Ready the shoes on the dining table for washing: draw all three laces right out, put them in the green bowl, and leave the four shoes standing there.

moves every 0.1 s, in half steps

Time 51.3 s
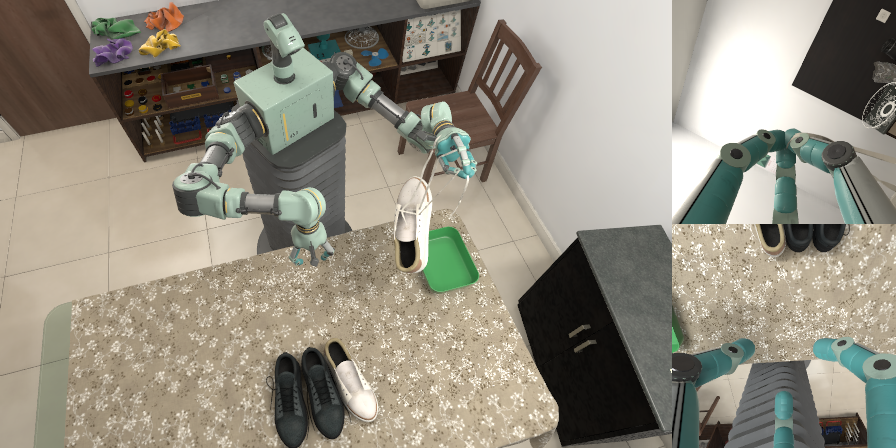C558 R474771392499600500405499532059t500462647i533519647m467519647e405713405 L573707413515479403421557476000t500507649i504498647m494499648e568778509

hold
hold
hold
hold
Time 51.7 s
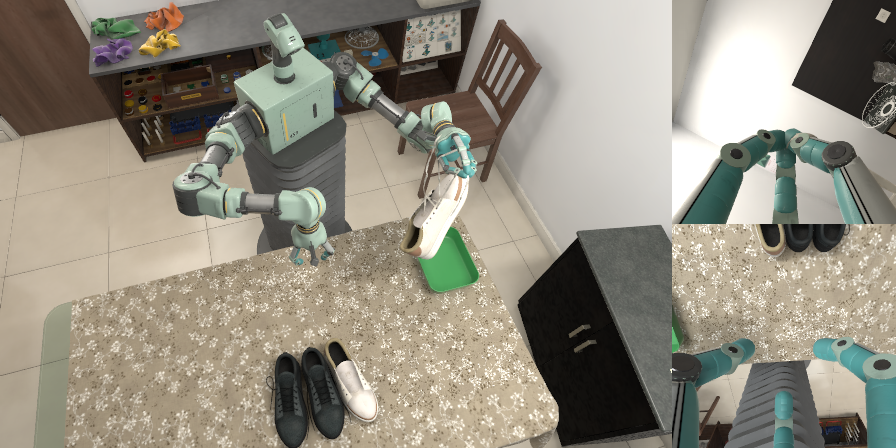C558 R474771392499600500405499532059t500462647i533519647m467519647e405713405 L573707413515480403421557476000t500507649i504498647m494499648e568778509

hold
hold
hold
hold
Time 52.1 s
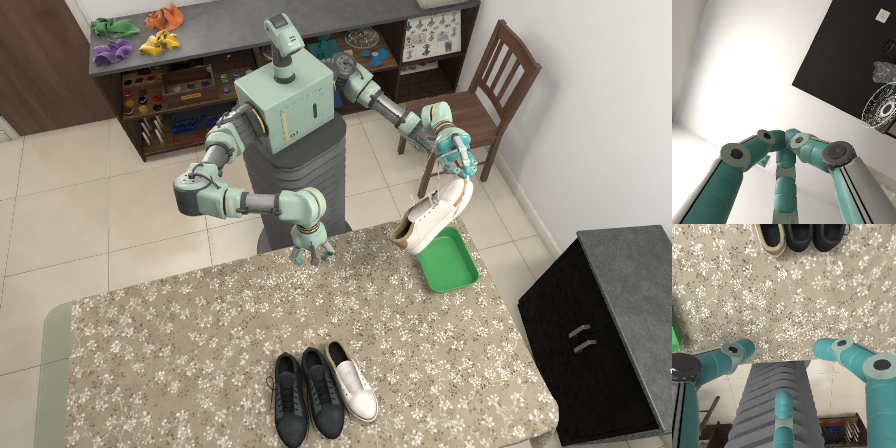C558 R474771392499600500405499532059t500462647i533519647m467519647e405713405 L573707413515480403421557476000t500507649i504498647m494499648e568777509

hold
hold
hold
hold
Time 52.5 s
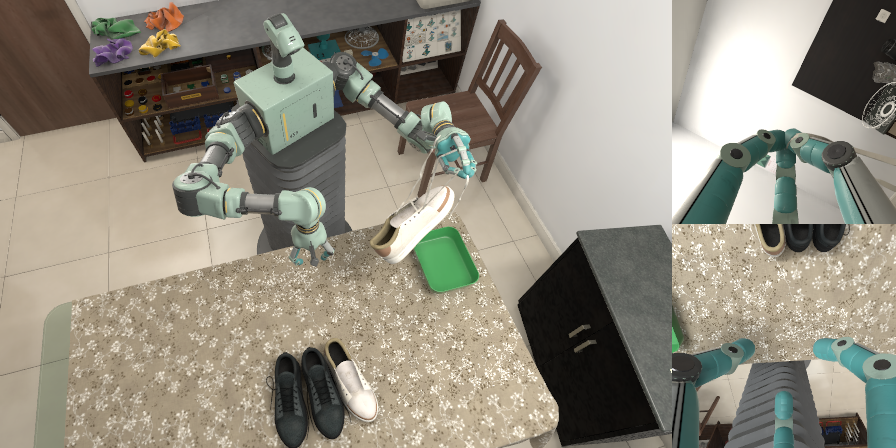C558 R474771392499600500405499532059t500462647i533519647m467519647e405713405 L573707413515479403421557476000t500507649i504498647m494499648e568778509

hold
hold
hold
hold
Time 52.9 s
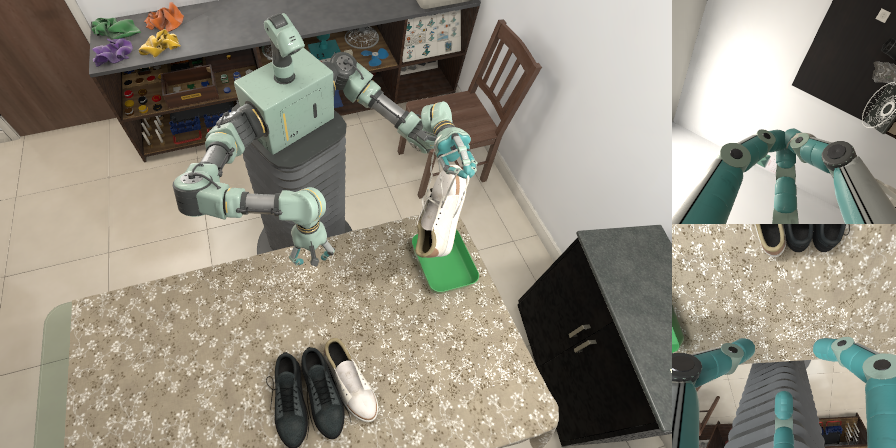C558 R475771392499600500405499532059t500462647i533519647m467519647e405713405 L573707413515480403421557476000t500507649i504498647m494499648e568778509

hold
hold
hold
hold
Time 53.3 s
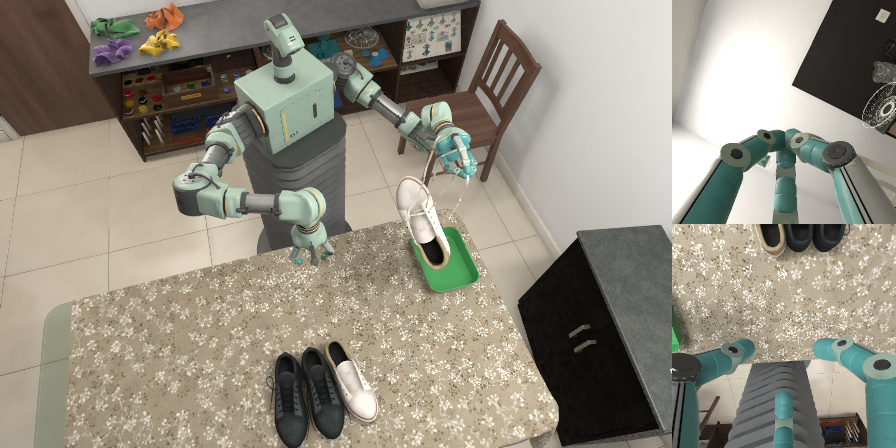C558 R474771392499600500405499532059t500462647i533519647m467519647e405713405 L573707413515479403421557476000t500507649i504498647m494499648e568777509

hold
hold
hold
hold
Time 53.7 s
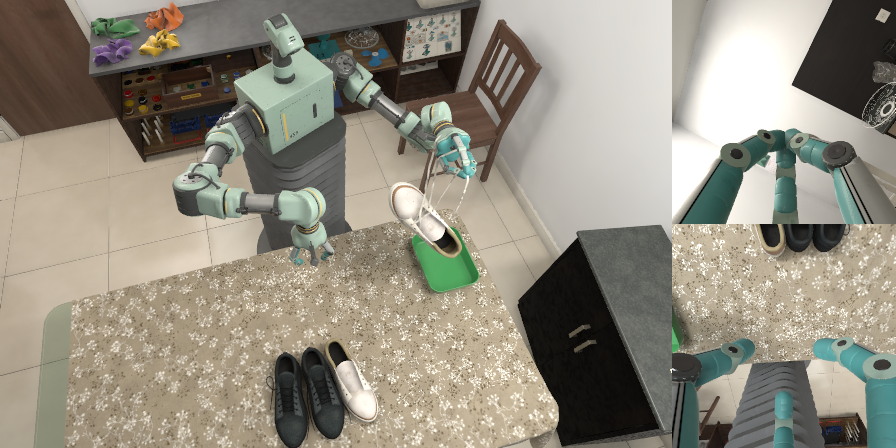C558 R474771392499600500405499532059t500462647i533519647m467519647e405713405 L573707413515480403421557476000t500507649i504498647m494499648e568778509

hold
hold
hold
hold
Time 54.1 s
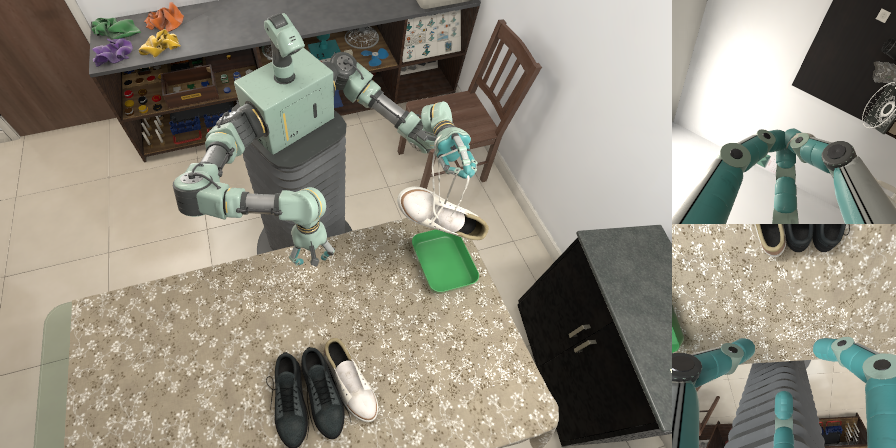C558 R474771392499600500405499532059t500462647i533519647m467519647e405713405 L573707413515479403421557476000t500507649i504498647m494499648e568778509

hold
hold
hold
hold
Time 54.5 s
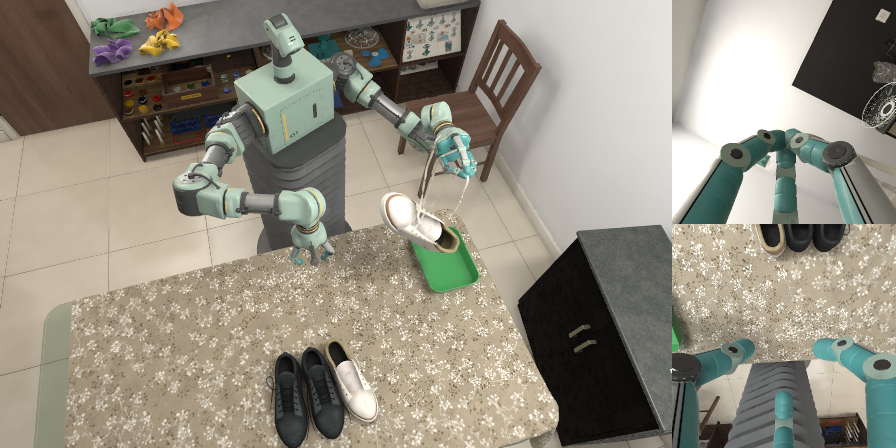C558 R474771392499600500405499532059t500462647i533519647m467519647e405713405 L573707413515480403421557476000t500507649i504498647m494499648e568778509

hold
hold
hold
hold
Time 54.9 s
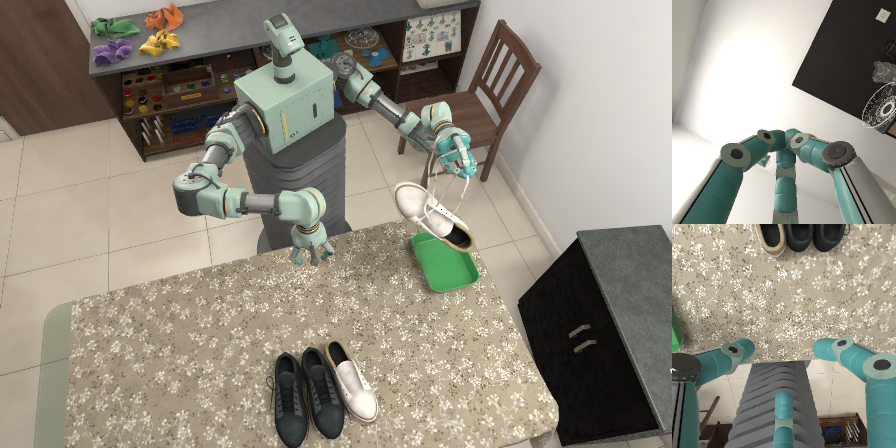C558 R474771392499600500405499532059t500462647i533519647m467519647e405713405 L573707413515480403421557476000t500507649i504498647m494499648e568778509

hold
hold
hold
hold
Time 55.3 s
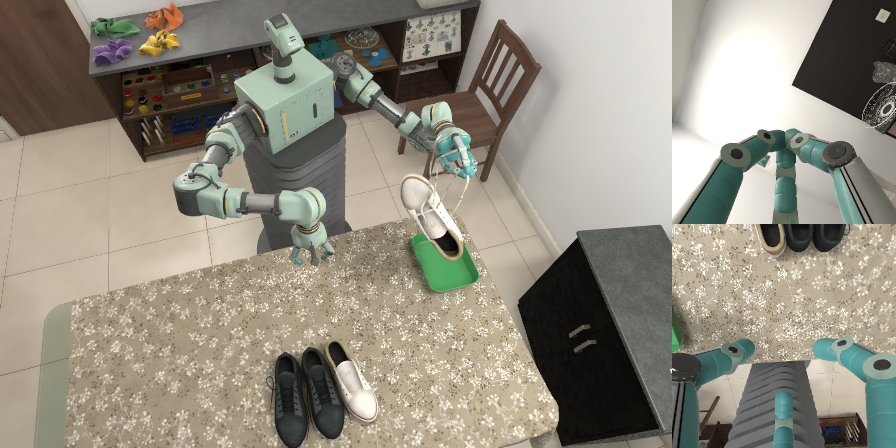C558 R474771392499600500405499532059t500462647i533519647m467519647e405713405 L573707413515480403421557476000t500507649i504498647m494499648e568778509

hold
hold
hold
hold
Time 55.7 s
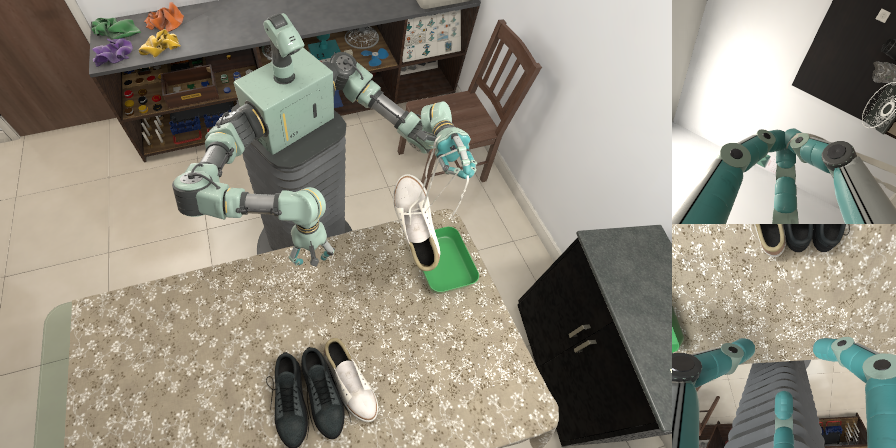C558 R474771392499600500405499532059t500462647i533519647m467519647e405713405 L573707413515480403421557476000t500507649i504498647m494499648e568778509

hold
hold
hold
hold
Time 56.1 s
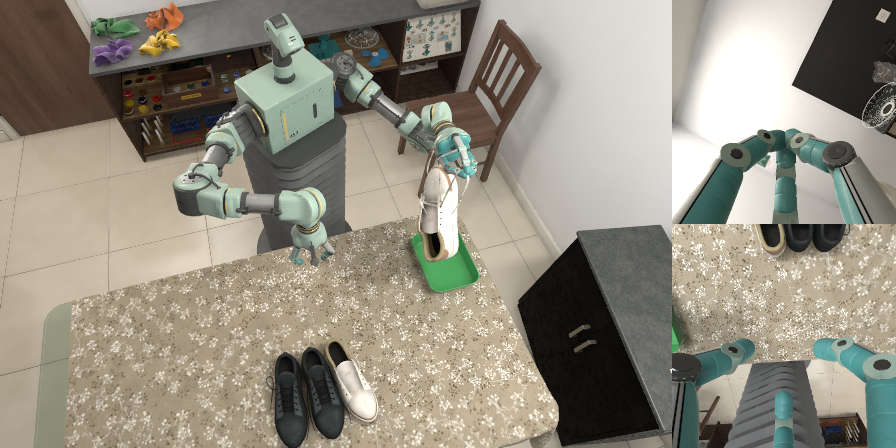C558 R474771392499600500405499532059t500462647i533519647m467519647e405713405 L573707413515480403421557476000t500507649i504498647m494499648e568778509

hold
hold
hold
hold
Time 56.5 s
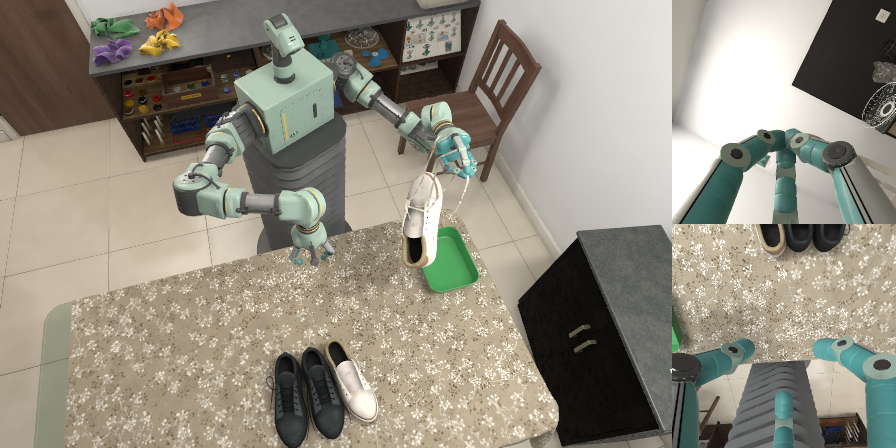C558 R474771392499600500405499532059t500462647i533519647m467519647e405713405 L573707413515480403421557476000t500507649i504498647m494499648e568778509

hold
hold
hold
hold
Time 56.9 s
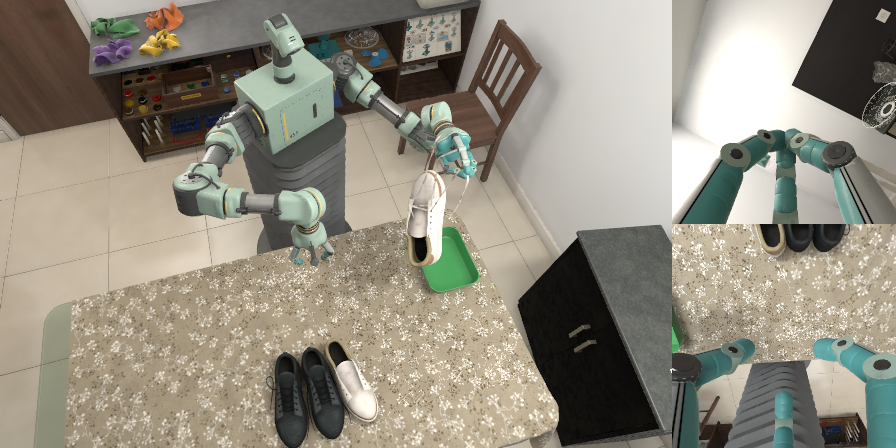C558 R474771392499600500405499532059t500462647i533519647m467519647e405713405 L573707413515480403421557476000t500507649i504498647m494499648e568778509

hold
hold
hold
hold
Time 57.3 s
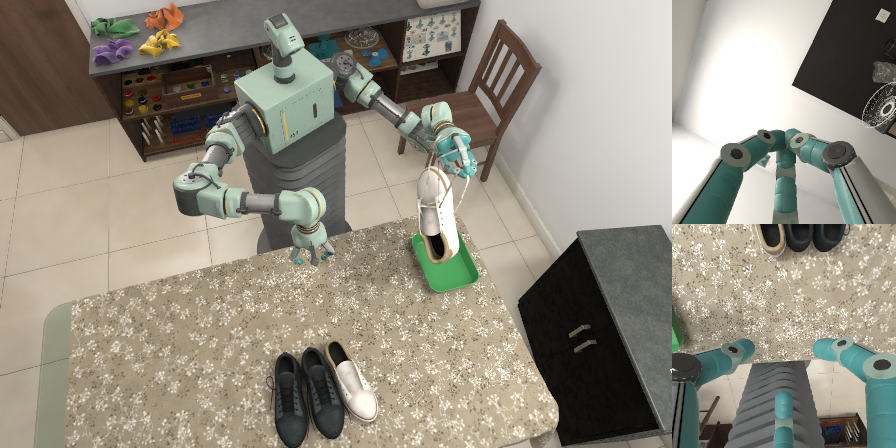C558 R474771392499600500405499532059t500462647i533519647m467519647e405713405 L573707413515480403421557476000t500507649i504498647m494499648e568778509

hold
R496498505500502500500t500498500i501501500m499501500 L495500503
R494500504500506500500t500490500i509505500m491505500 L493506502
R491502508500512500500t500482500i516509500m484509500 L487518500
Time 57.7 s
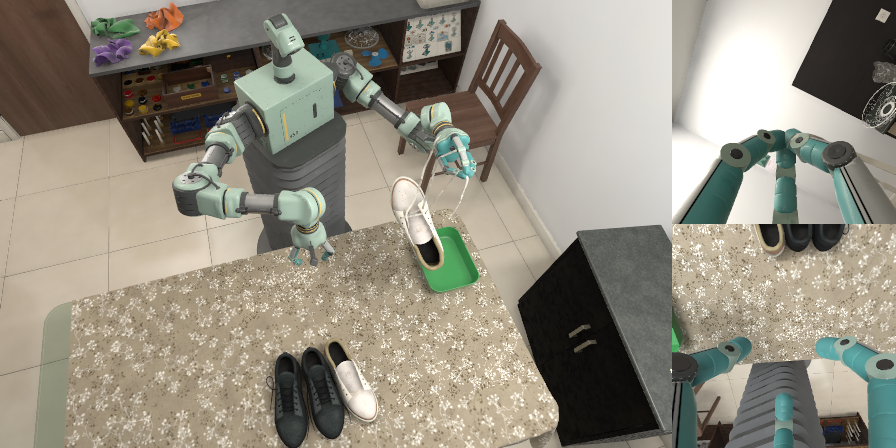C558 R474771392499600500406499533070t500456647i537522647m463521647e405714405 L573708413515479403421557476000t500507649i504498647m494499648e567778509

R487504508500516500500t500476500i521512500m479512500 L482530498
R482508511500522500500t500473500i523513500m477513500 L475544498
R477510513500528500500t500474499i524513499m476514499 L470554496
R472512516500536500500t500482499i517510499m483510499 L464566495
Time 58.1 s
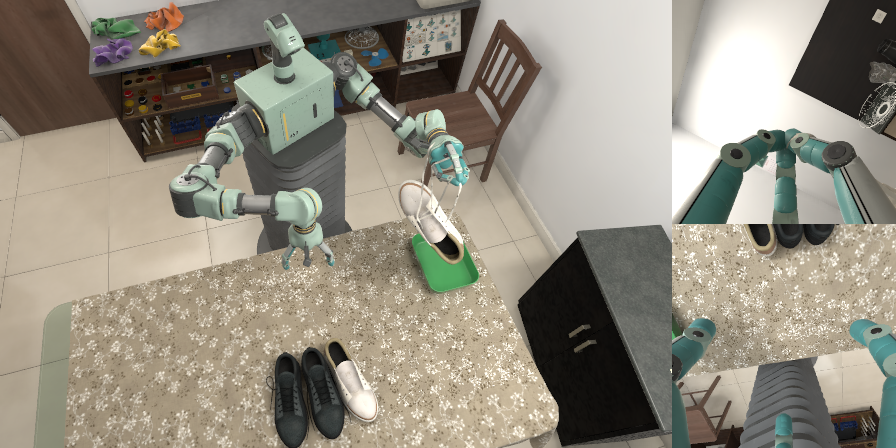C558 R472773393499600500410499544136t500423647i566538647m434538647e403715405 L569715412515480403421557476000t500507649i504498647m494499648e565783509

R469514517500540500500t500492500 L459574491
R466516521500546500500t500497500 L453586489
R464520520500548500500 L449592488501500503500
R462522521500552500500t500500499 L445600487
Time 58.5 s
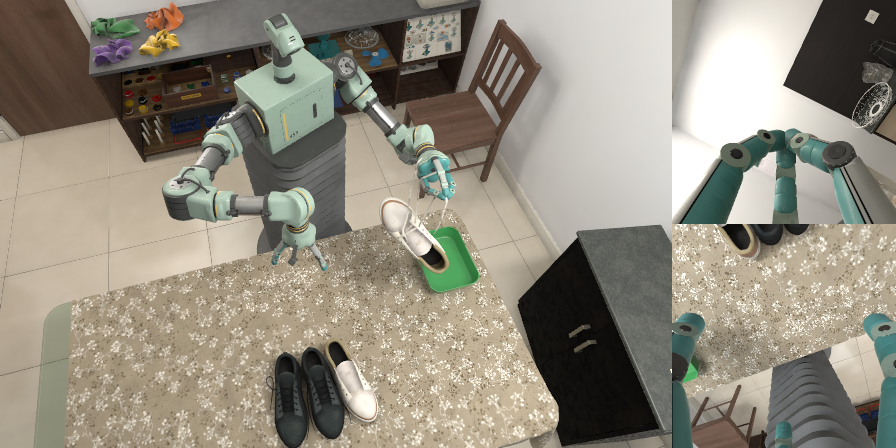C558 R467775395499600500421499561142t500417647i571541646m429541646e398717405 L563726410515480403421557476000t500507649i504498647m494499648e559794509

R459522523500554500500t500501500 L443604488
R457522524500556500500 L441608487
R457522524500558500500 L441612487
R457522524500560500500 L441614487
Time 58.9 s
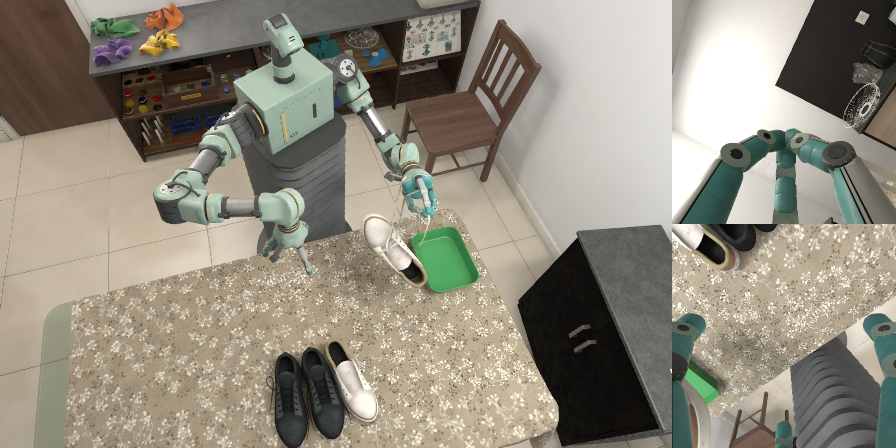C558 R461779398499600500441499581142t500418646i571541646m429541646e391721405 L555742407515480403421556476000t500507649i504498647m494499648e548807511

R457524524500560500500 L441614487
R457524524499558502500 L441612487
R457524524499558502500 L442612485
R458522524500556500500 L444608486
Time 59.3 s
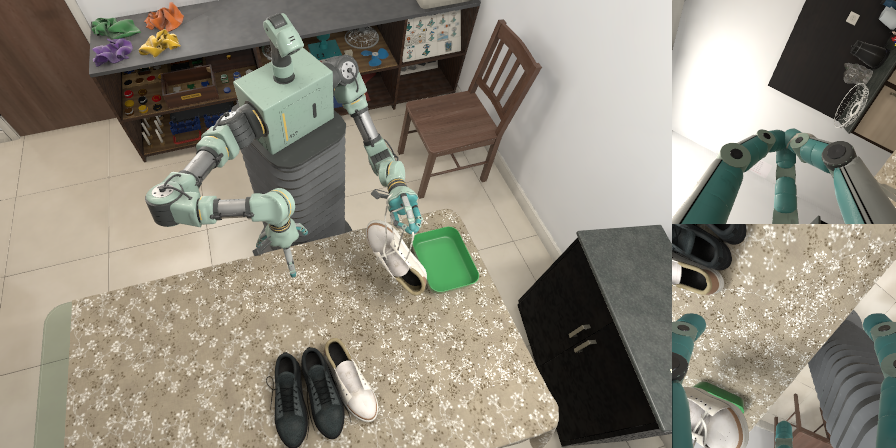C558 R454783401499600501472499596142t500418647i571541646m429541646e385725406 L545762405515480403421556476000t500507649i504498647m494499648e536818515

R461520523500554500500 L445604487e431548526
R464518522500550500500 L447598489e436540523
R466518521500546500500 L451590490
R469516519500542500500 L454582492
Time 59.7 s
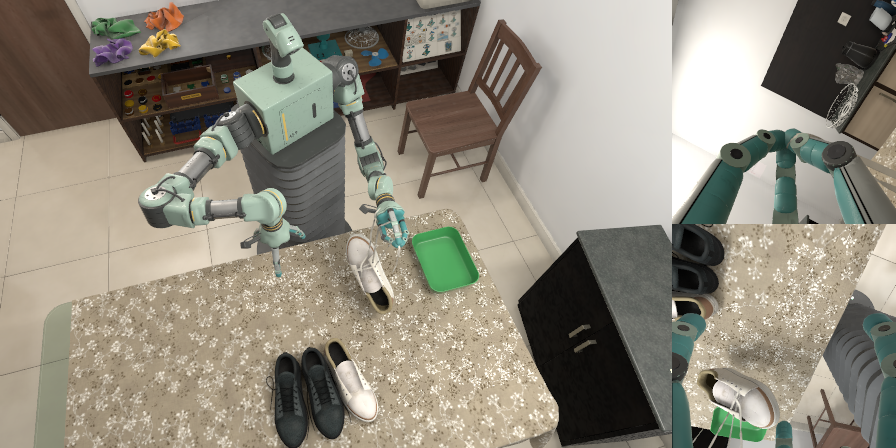C558 R448787404499600501498499600142t500418647i571541646m429541646e379729407 L537777402515480403421557476000t500507649i504498647m494499648e525826519

R472514516500538500500 L461574492
R476512515500534500500 L466562493
R479510512500528500500 L474552496
R486506512500522500500 L480538498
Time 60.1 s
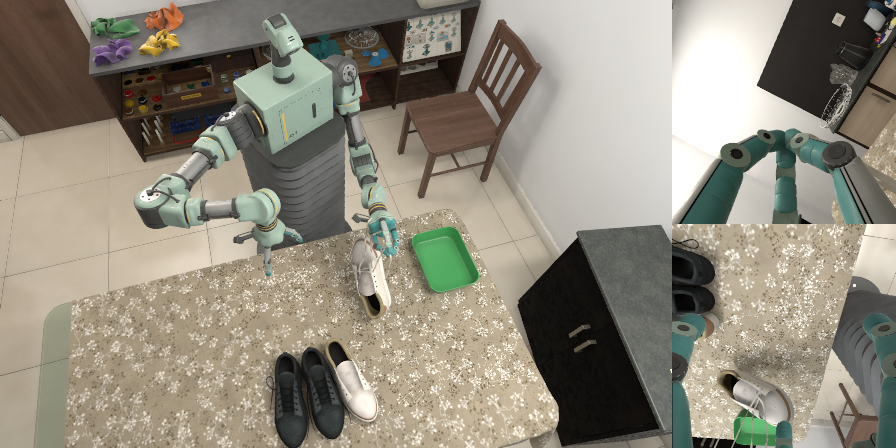C558 R444789405500600501515499599142t500418647i571541646m429541646e375732408 L532787401515480403421556476000t500507649i504498647m494499648e518829521

R491504510 L485526499
R494500506500508500500 L491512501
hold
hold
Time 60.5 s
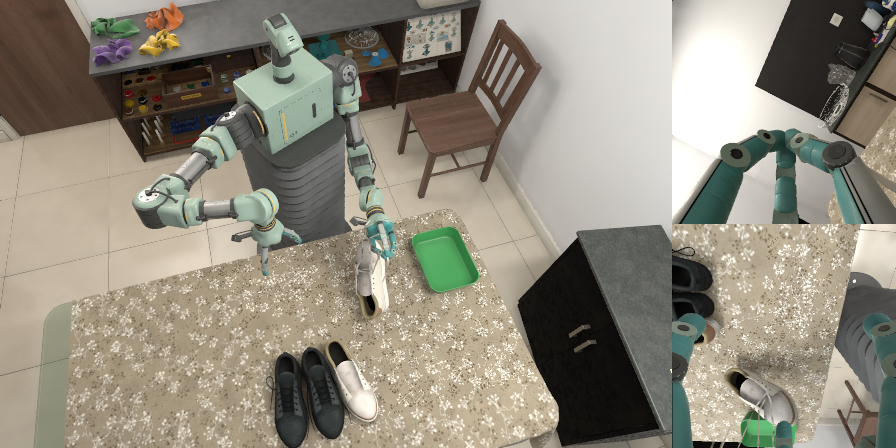C558 R443790406500600501520499598142t500418647i571541646m429541646e374733409 L531790400515480403421557476000t500507649i504498648m494499648e515830522

hold
hold
hold
hold
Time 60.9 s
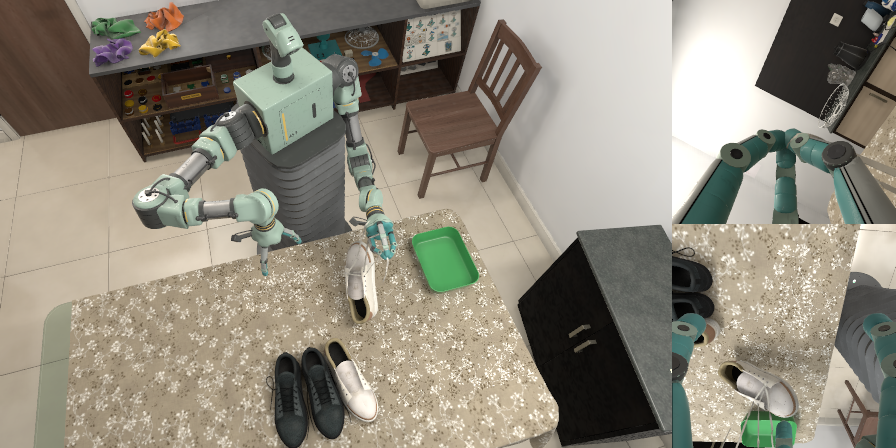C558 R443790406500600501520499598142t500418647i571541646m429541646e373733409 L531790400515480403421557476000t500507649i504498648m494499648e515830522

hold
R503496505
R502496507 L503494505
hold
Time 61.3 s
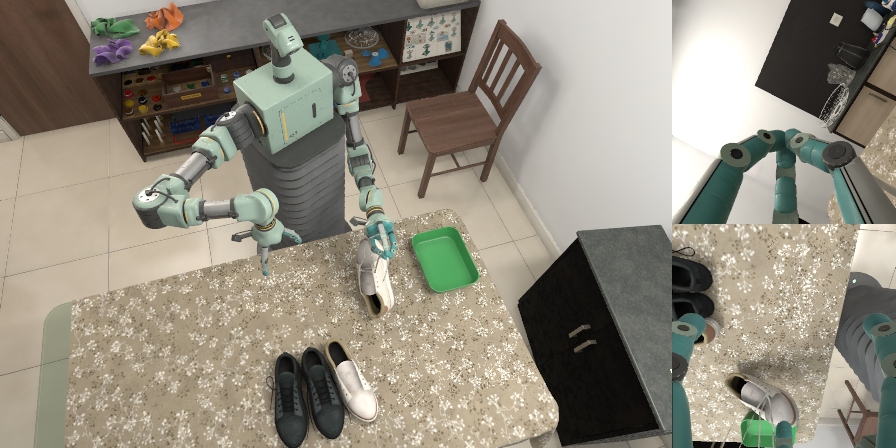C558 R444790406500600501520499598142t500418647i571541646m429541646e374733408 L531790400515480403421556476000t500507649i504498648m494499648e515830522

hold
R501496504
hold
hold
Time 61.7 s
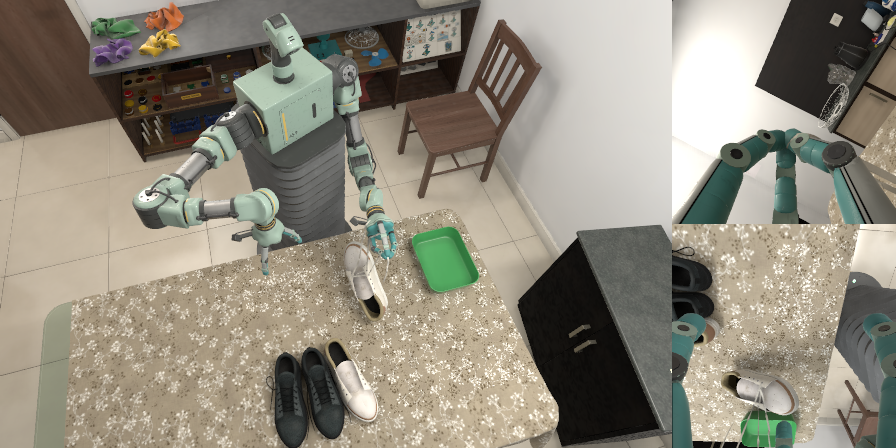C558 R444789406500600501520499598142t500418647i571541646m429541646e374733408 L531790401515480403421557476000t500507649i504498647m494499648e516830522

hold
hold
hold
hold
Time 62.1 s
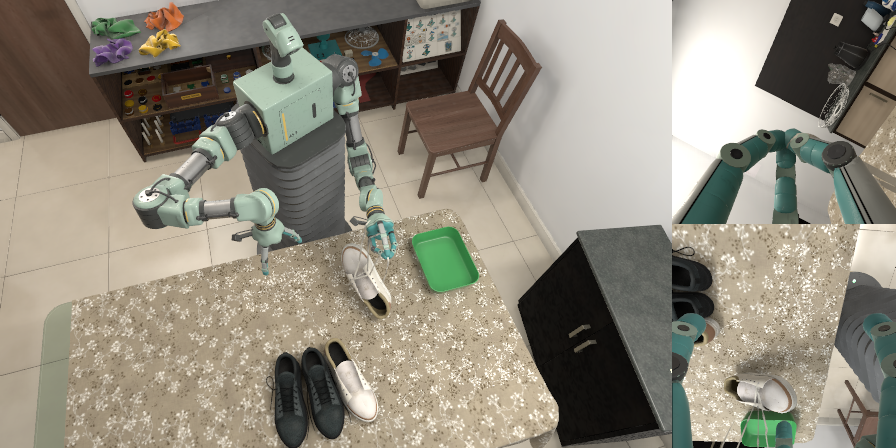C558 R444789406500600501520499598142t500418647i571541646m429541646e374733408 L531790401515480403421556476000t500507649i504498648m494499648e515830522

hold
hold
hold
hold
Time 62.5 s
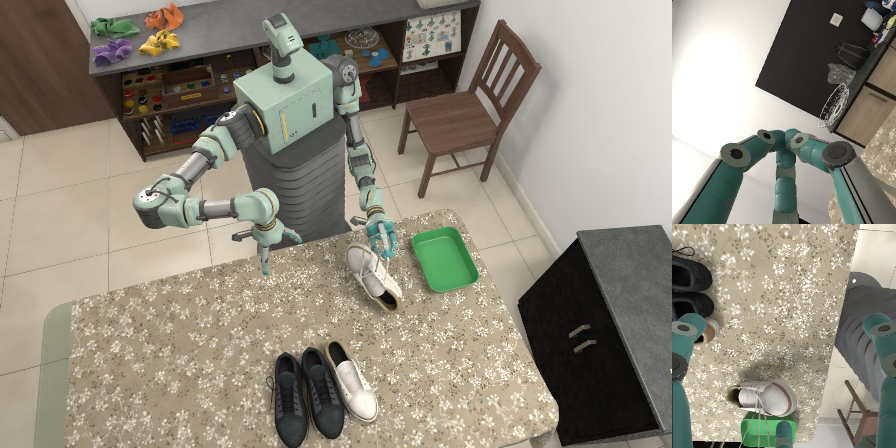C558 R444789406500600501520499598142t500418647i571541646m429541646e374733408 L531790401515480403421556476000t500507649i504498648m494499648e516830522

hold
hold
hold
hold
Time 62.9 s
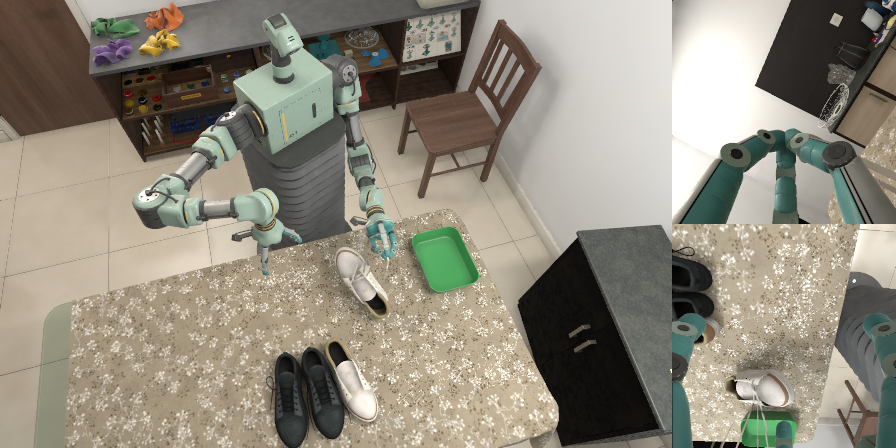C558 R444789406500600501520499598142t500418647i571541646m429541646e374733408 L531790401515480403421557476000t500507649i504498648m494499648e515830522

hold
L501510504
L501522504
L503534505
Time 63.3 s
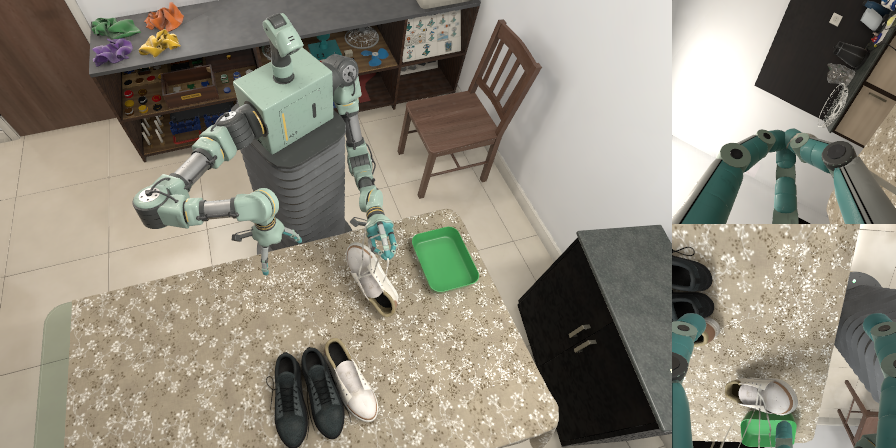C558 R444789406500600501520499598142t500418647i571541646m429541646e374733408 L531792401515480403421556476000t500507649i504498648m494499648e515830523

L503536505
L503538505
L503540505
L504540506
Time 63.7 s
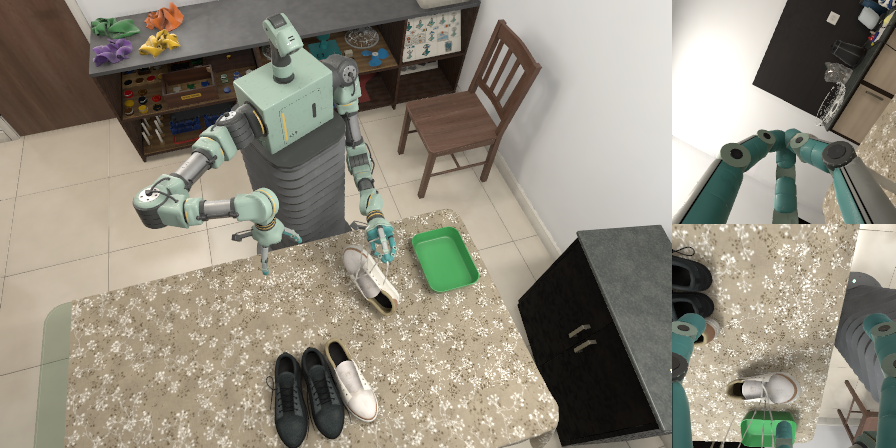C558 R444789406500600501520499598142t500418647i571541646m429541646e374733408 L531798401515480403421556476000t500507649i504498648m494499648e514831525

L506542508
L508542513
L510542516
L509542518
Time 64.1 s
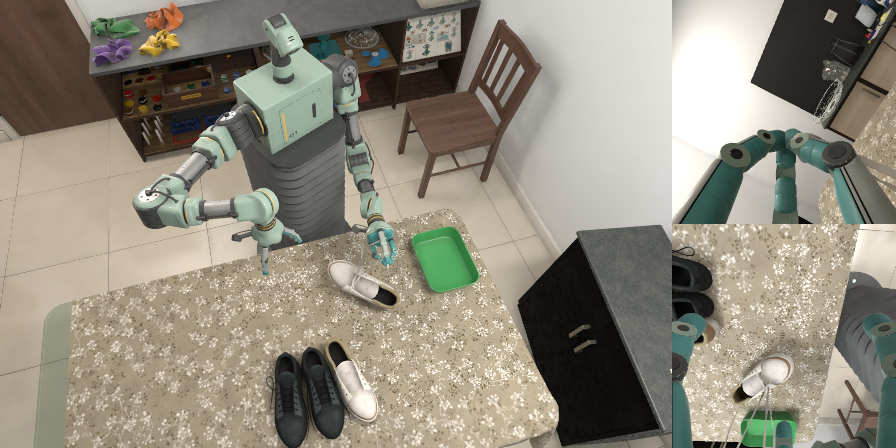C558 R444789406500600501520499598142t500418647i571541646m429541646e374733408 L532805402515480403421556476000t500507649i504498648m494499648e514832527

L508542520
L510544520
L510542520
L510544520
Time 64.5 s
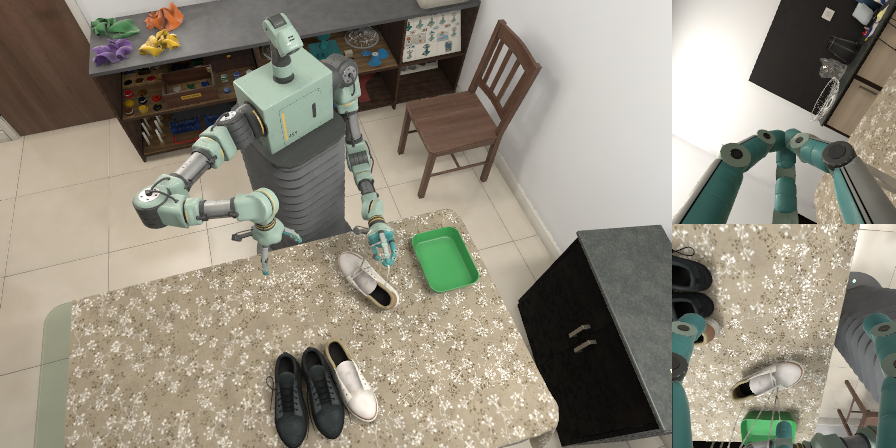C558 R444789406500600501520499598142t500418647i571541646m429541646e374733408 L534812405515480403421556476000t500507649i504498648m494499648e514834531

L511542518
L509542518
L509542518
L508542520
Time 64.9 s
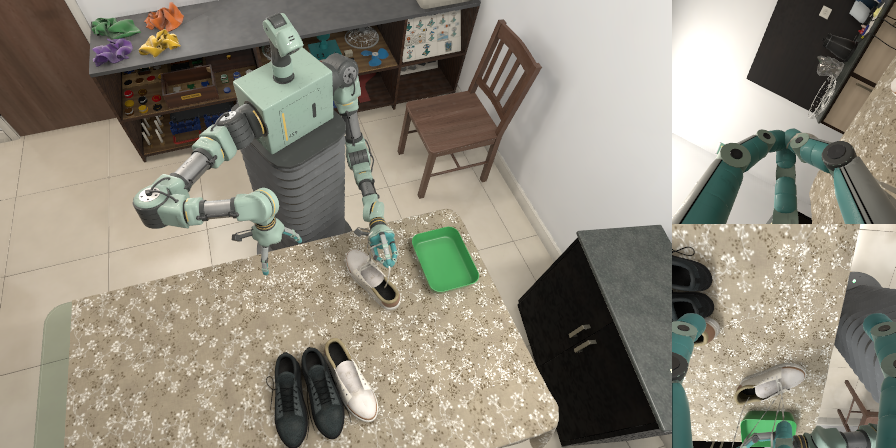C558 R444789406500600501520499598142t500418647i571541646m429541646e374733408 L535819407515480403421556476000t500507649i504498648m494499648e514834534

L509540518
L508528515
L505516510
hold
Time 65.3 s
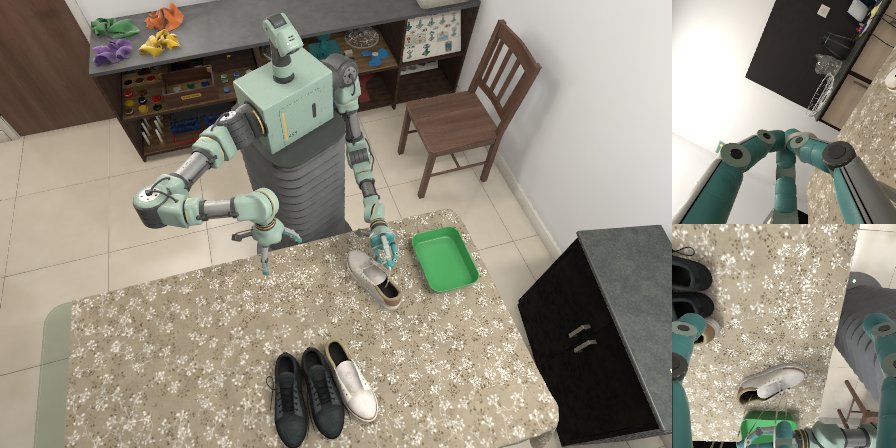C558 R444789406500600501520499598142t500418647i571541646m429541646e374733408 L536824409515480403421556476000t500507649i504498648m494499648e514835536

hold
hold
hold
hold
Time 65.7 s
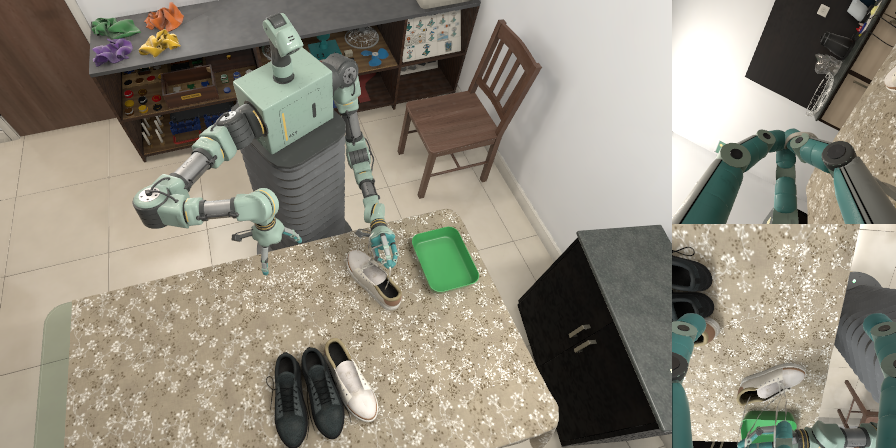C558 R444789406500600501520499598142t500418647i571541646m429541646e374733408 L536824409515480403421556476000t500507649i504498648m494499648e514835536

hold
hold
L499498502498500499500
hold
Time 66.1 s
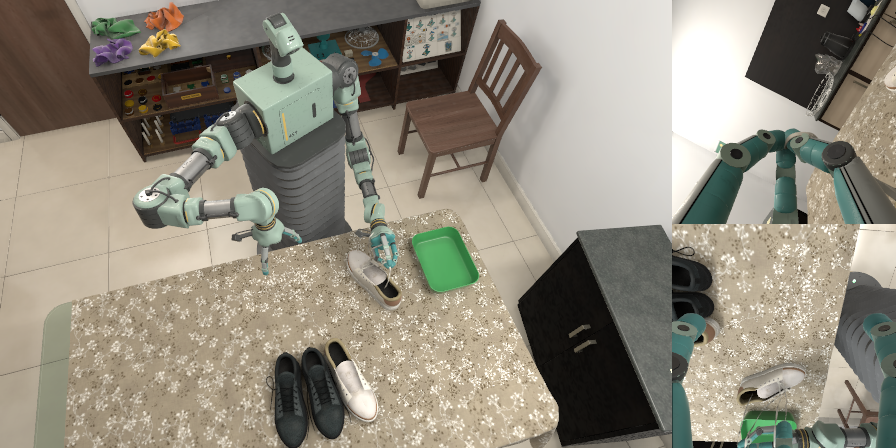C558 R444789406500600501520499598142t500418647i571541646m429541646e374733408 L536824409515480403421556476000t500507649i504498648m494499648e514835536

hold
hold
hold
hold
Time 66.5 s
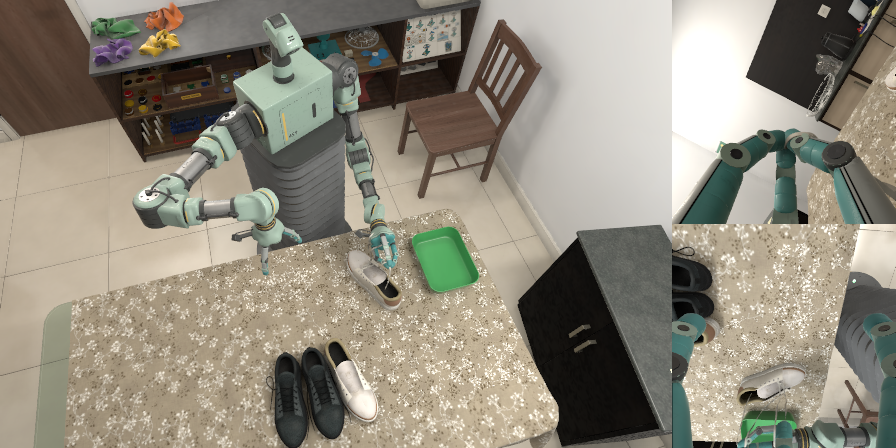C558 R444789406500600501520499598142t500418647i571541646m429541646e374733408 L536824409515480403421556476000t500507649i504498648m494499648e514835535

hold
hold
hold
hold
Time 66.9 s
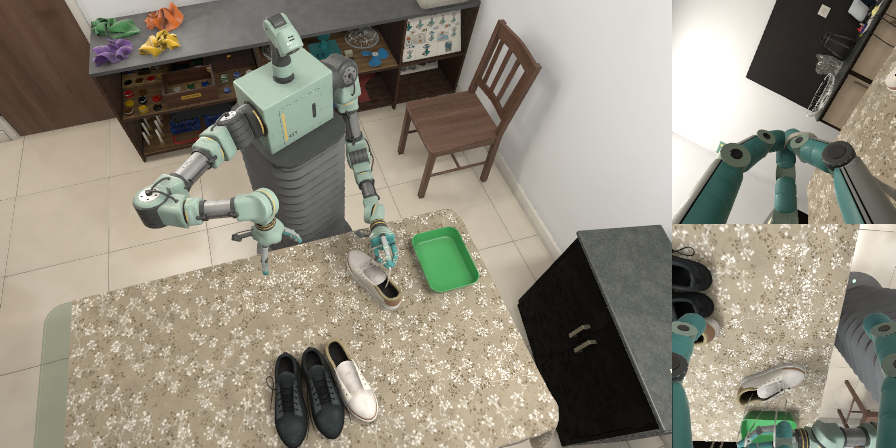C558 R444789406500600501520499598142t500418647i571541646m429541646e374733408 L536824409515480403421556476000t500507649i504498648m494499648e514835535

hold
hold
hold
hold
hold
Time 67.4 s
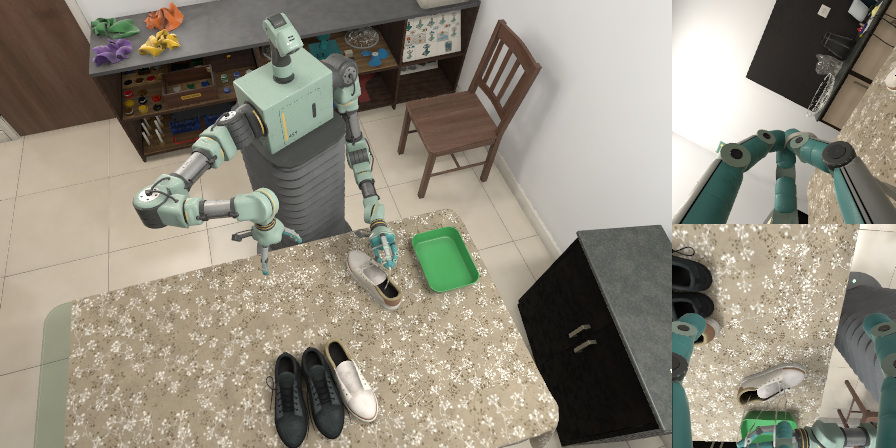C558 R444789406500600501520499598142t500418647i571541646m429541646e374733408 L536824409515480403421556476000t500507649i504498648m494499648e514835535

hold
hold
L503498505504500499500
L510508514518498502500
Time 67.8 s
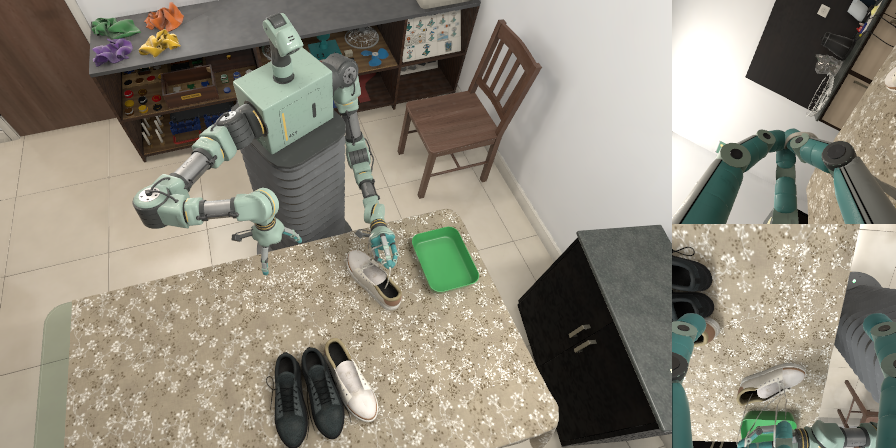C558 R444789406500600501520499598142t500418647i571541646m429541646e374733408 L536824409515481403421557476000t500507649i504498648m494499648e514835536

L520520523534496505500
L527532534548494509500
L531538541556494510500e555494532
L529546547562496503500e570486531
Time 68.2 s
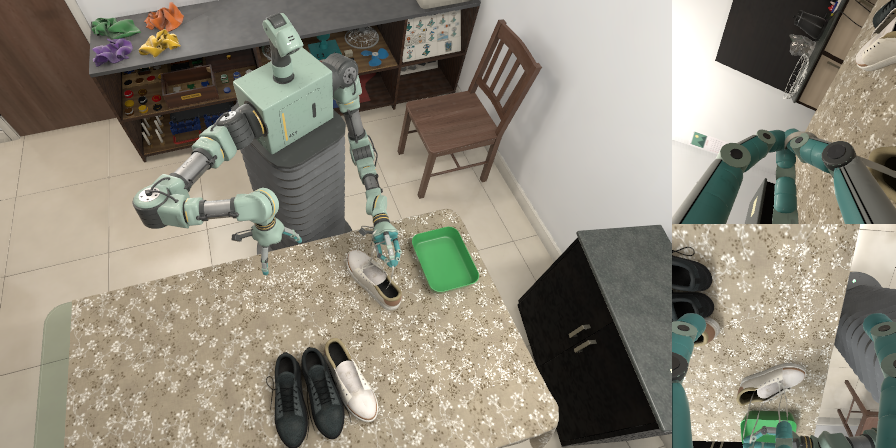C558 R444789406500600501520499598142t500418647i571541646m429541646e374733408 L540830413518504402419558488000t500507649i504498648m494499648e518835540

L527552553565500494500e584480527
L528556557567504488500e589472523
L526558563568508484500e589468516
L525556567568512484500
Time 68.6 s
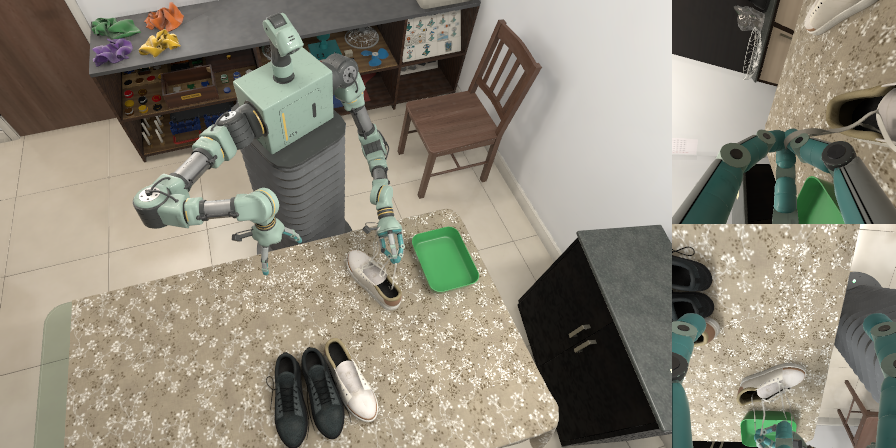C558 R444789406500600501520499598142t500418647i571541646m429541646e374733408 L544838420518532407422562506000t500507648i504498648m494499648e530832544

L524556569569516482500
L518548561562528465500
L515540551553546446500
L510532541546562431500
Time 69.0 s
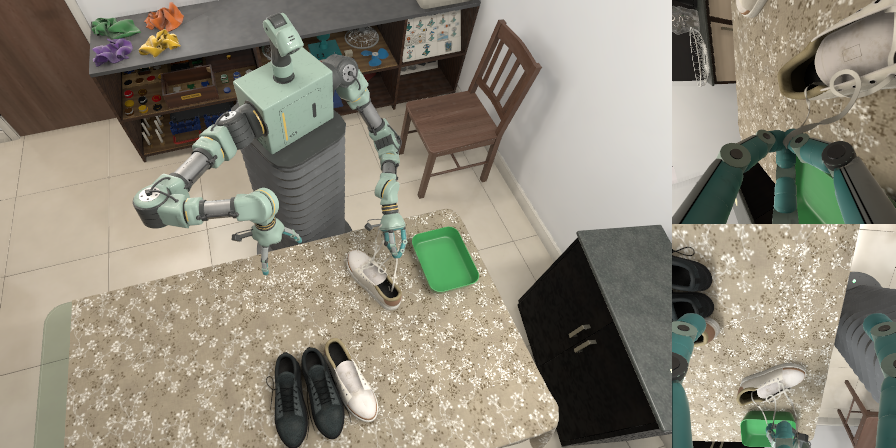C558 R444789406500600501520499598142t500418647i571541646m429541646e374733408 L546847430514560421439568540000t500507648i504498648m494499648e543826546

L509528537541572425500
L509528537539576424500
L510526535537580424500
L507518530532584422500
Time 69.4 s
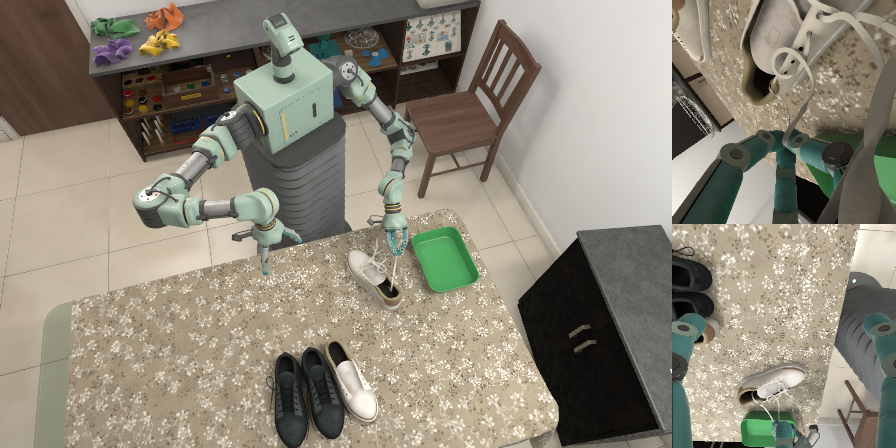C558 R444789406500600501520499598142t500418647i571541646m429541646e374733408 L548852435510570429489571569000t500507648i504498648m494499648e556816546

L504510520525588418500
L502504513518592418500
L499500508516596417500
L502500507514596416500
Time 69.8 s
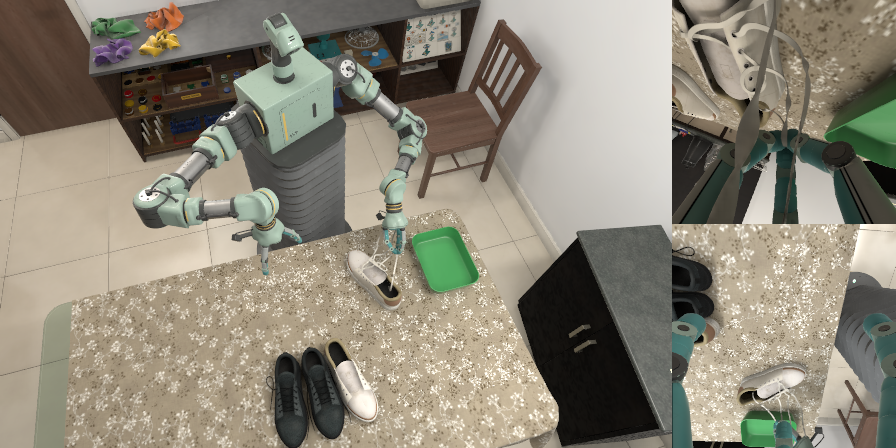C558 R444789406500600501520499598142t500418647i571541646m429541646e374733409 L548853437509573433551555566000t500507648i504498647m494499648e565807544

L501498504514598416500
L502500507513598416500
L500498506513598416500
L500500506513598416500
